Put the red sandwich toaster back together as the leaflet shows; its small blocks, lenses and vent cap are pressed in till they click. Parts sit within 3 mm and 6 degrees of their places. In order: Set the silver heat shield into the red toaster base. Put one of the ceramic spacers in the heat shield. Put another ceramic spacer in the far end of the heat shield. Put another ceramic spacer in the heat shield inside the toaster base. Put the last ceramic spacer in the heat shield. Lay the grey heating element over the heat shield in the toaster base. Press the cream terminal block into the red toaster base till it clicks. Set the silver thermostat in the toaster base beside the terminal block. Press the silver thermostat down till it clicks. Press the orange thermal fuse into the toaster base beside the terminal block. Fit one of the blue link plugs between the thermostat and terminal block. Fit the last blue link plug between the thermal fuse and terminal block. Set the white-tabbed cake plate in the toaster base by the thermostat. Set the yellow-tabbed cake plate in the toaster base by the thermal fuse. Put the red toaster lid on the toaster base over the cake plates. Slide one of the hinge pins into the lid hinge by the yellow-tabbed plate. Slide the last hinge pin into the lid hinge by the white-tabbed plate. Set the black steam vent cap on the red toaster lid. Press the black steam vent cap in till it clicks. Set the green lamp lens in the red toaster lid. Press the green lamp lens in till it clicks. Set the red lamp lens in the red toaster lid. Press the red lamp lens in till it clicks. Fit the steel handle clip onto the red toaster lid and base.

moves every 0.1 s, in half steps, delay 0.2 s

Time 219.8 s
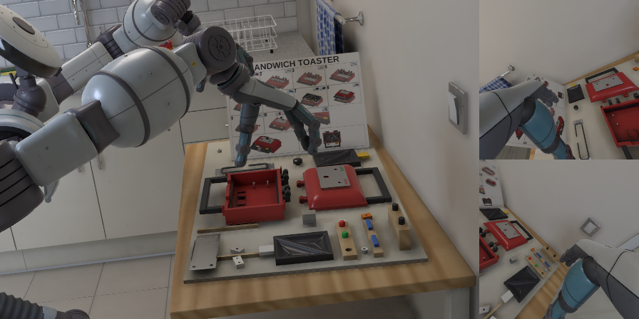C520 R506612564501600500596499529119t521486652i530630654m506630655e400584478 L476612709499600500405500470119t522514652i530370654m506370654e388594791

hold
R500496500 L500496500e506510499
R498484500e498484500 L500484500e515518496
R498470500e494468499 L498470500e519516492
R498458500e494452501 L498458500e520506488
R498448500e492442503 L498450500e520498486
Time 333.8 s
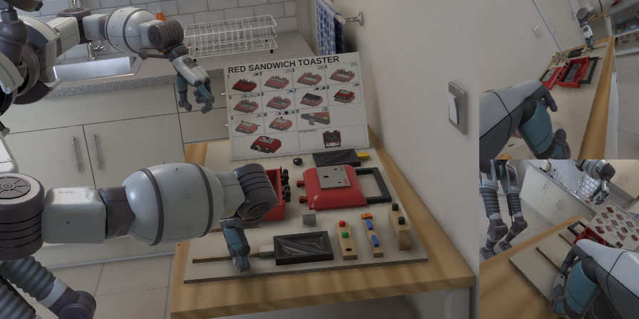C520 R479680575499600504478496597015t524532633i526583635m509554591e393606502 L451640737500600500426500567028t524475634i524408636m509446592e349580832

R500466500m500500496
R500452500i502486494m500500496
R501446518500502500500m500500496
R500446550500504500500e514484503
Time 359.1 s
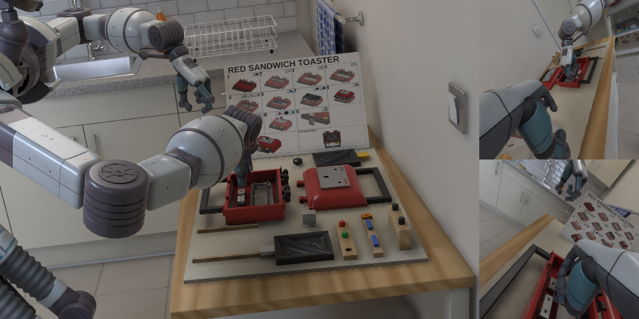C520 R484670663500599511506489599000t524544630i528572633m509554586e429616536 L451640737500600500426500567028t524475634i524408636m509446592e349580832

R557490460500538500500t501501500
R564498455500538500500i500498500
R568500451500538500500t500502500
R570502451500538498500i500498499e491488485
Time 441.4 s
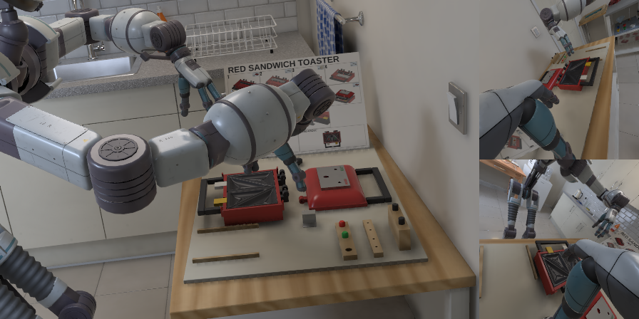C520 R505651618501600505432497573119t522473644i530643646m506643647e434606537 L453640732500600501426499568115t522510653i530375655m506374655e355581831

R543510539500464498500
R541514539500464498500e546484588
R543514539498464498500e543466589
R543512539498464496500e541458591
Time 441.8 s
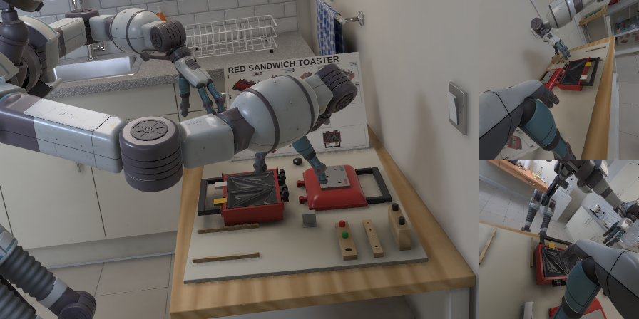C520 R514653627500600506415496552119t522473644i530643646m506643647e446604556 L453640732500600501426499568115t522510653i530375655m506374655e355581831

R543512539498464496500e537456597
R543514537498464498500e532464609
R543512537498466498500
R539512535498468496500
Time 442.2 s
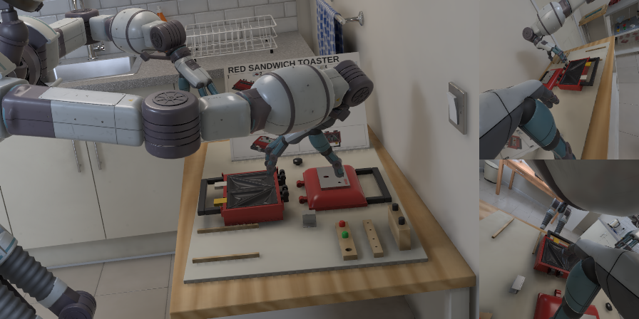C520 R524656635499600506404497527119t522473644i530643646m506643647e454597576 L453640732500600501426499568115t522510653i530375655m506374655e355581831

R530512528498474496500e511484591
R521506518498482498500e507480571
R512500507e501486536
hold
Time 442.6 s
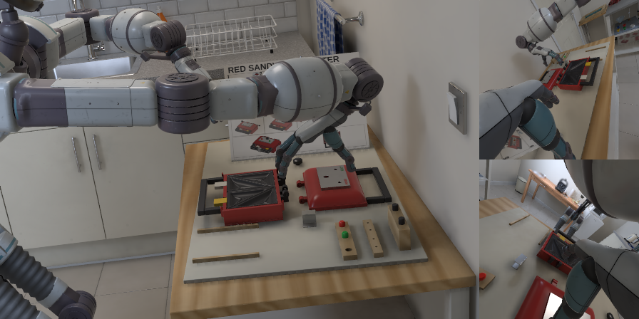C520 R531659642498600506400498505119t522473644i530643646m506643647e459593600 L453640732500600501426499568115t522510653i530375655m506374655e355581831

hold
L500500500
B500501500
B503505500
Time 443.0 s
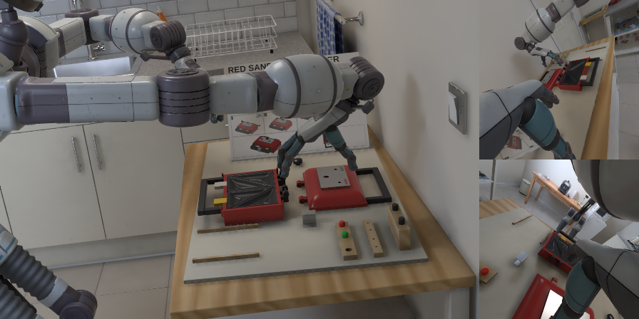C520 R532659642499600506400499503119t522473644i530643646m506643647e459591605 L453640732500600501426499568115t522510653i530375655m506374655e355581831

B507513500
B512522500
B515527500
B516529500
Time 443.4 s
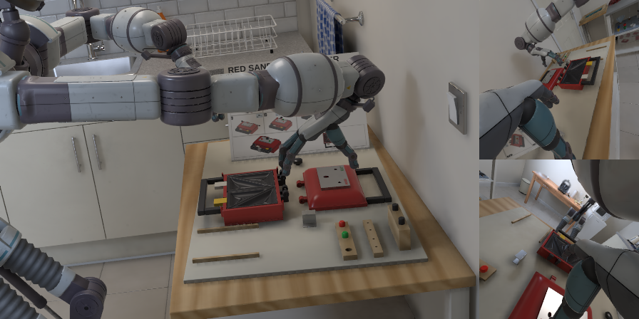C520 R533658645499600506400499503119t522473644i530643646m506643647e460591607 L455639735500600501426499568115t522510653i530375655m506374655e357581834

R502502502 B514527500
B511521500
B507513500
hold
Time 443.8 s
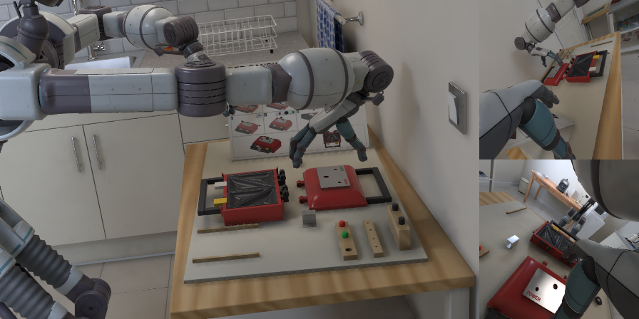C520 R541659658499600505400499503119t522473644i530643646m506643647e467591619 L462640748500600500426500568115t522510653i530375655m506374655e363581845

hold
hold
hold
hold
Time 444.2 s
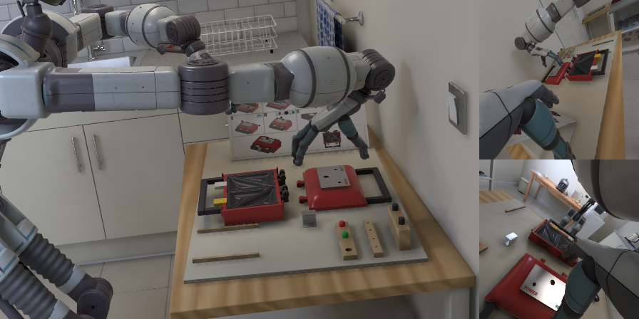C520 R542659659499600506400499503119t522473644i530643646m506643647e469591622 L463640749500600501426499568115t522510653i530375655m506374655e365581849

hold
hold
hold
R498520500
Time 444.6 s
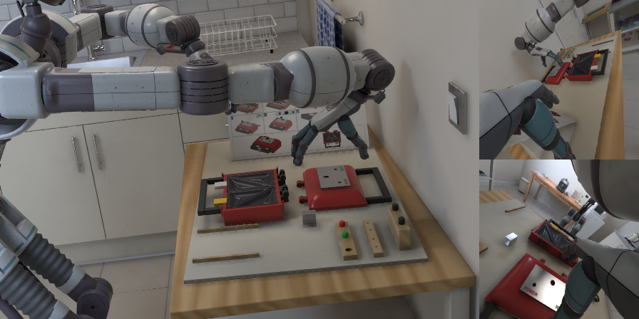C520 R542659659499600506400499503119t522473644i530643646m506643647e468591622 L463640749500600501426499568115t522510653i530375655m506374655e365581848

R500544500
R500560500
R500558502
R500550502
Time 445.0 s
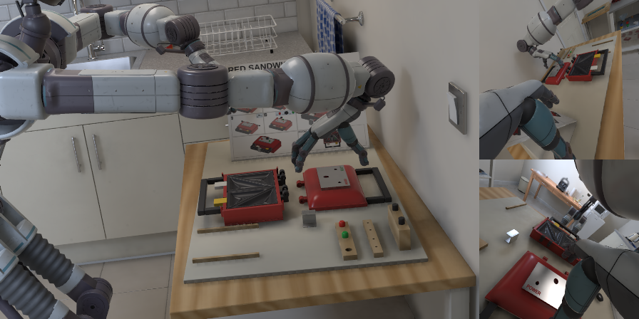C520 R541665659499600506400499503119t522473644i530643646m506643647e468594623 L463640749500600501426499568115t522510653i530375655m506374655e365581849

R500540500
R500528500
R500524502
R500520502
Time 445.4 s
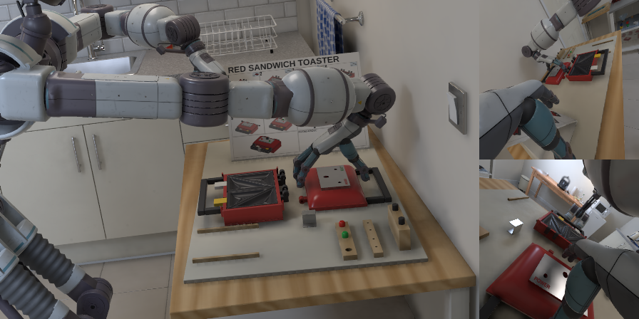C520 R541675659499600506400499503119t522473644i530643646m506643647e467600628 L463640749500600501426499568115t522510653i530375655m506374655e365581849

R500516500
R500512498502500500500
R500508500
R500504500
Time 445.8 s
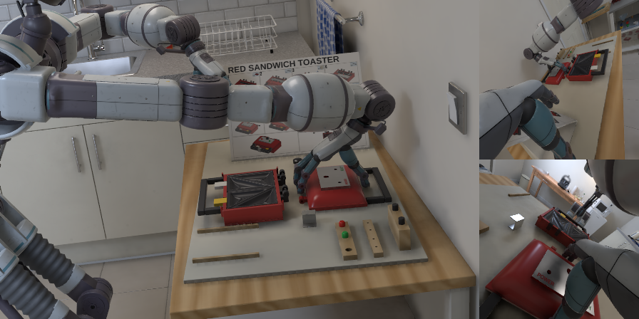C520 R541679659499600506400499503119t522473644i530643646m506643647e467602630 L463640749500600501426499568115t522510653i530375655m506374655e365581849

hold
R500502500
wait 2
Rt500501501i500497502m500499501
Rt500505503i500494504m500495503
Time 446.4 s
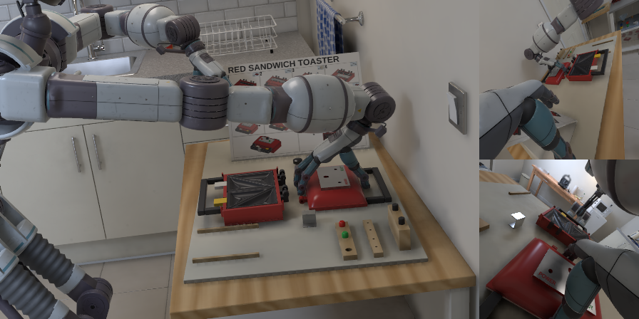C520 R541680659499600507400499503119t522473644i530643646m506643647e467603631 L463640749500600501426499568115t522510653i530375655m506374655e365581849

Ri500494504
Ri500494504m500494504
Rt500502500i500499500m500494503
Rt500499499m500493504
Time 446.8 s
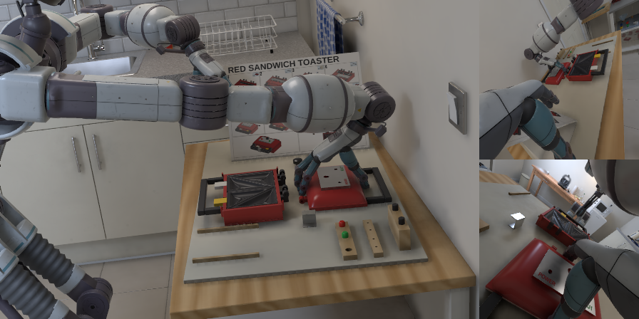C520 R541679659499600507400499503119t522475646i530639649m505641649e467603631 L463640749500600501426500568115t522510653i530375655m506374655e365581849

Rm500492503
hold
Rm500492503
R504506500498500496500m500492503
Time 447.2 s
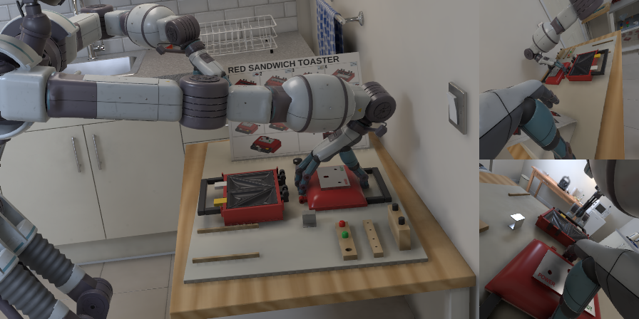C520 R541679659498600507400497503119t522474645i530638649m505639651e467603632 L463640749500600501426499568115t522510653i530375655m506374655e365581849

hold
Rm501491503
hold
Rm501491502
Rm501490502
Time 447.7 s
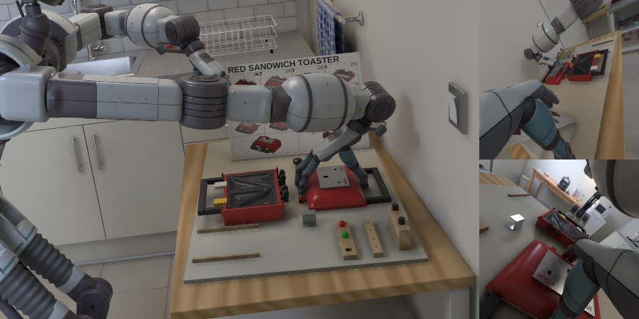C520 R541679659497600507400497503119t522474645i530638649m505638653e467603632 L463640749500600501426500568115t522510653i530375655m506374655e365581849

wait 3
Rm500491502
hold
Rt500502501m500496501
Rt500509503i500495502m501493501
Rt500516505i500490503m501490501
Rt500519505i500487504m501487502
Rt500516505m500486502
hold
Ri500486504
